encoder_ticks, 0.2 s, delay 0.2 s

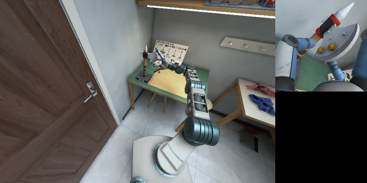R joints 54 -39 78 30 -65 -3 74, 831 -2 271, 64 76 -9, 77 -64 0, 42, tips 0 -30 158, 123 0 139, 0 30 157, -123 0 139. Torso joints 584. Base. Camera 17 163 772, 64 0 -77, 0 -100 0
2666,1601,2936,2385,1312,2019,2891,42,0,-30,158,123,0,139,0,30,157,-123,0,139,584,0,0,2048

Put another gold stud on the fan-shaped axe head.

2765,1534,2929,2408,1298,2020,2886,42,0,-30,158,123,0,138,0,30,157,-124,0,138,587,0,0,2048
